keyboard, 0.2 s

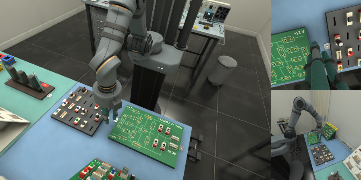R -62 577 356, 1 100 -1, -99 0 -12, 26. Base. Camera 1466, 7 73 68, 100 -9 0

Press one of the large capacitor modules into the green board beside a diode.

> a35 f3 w14
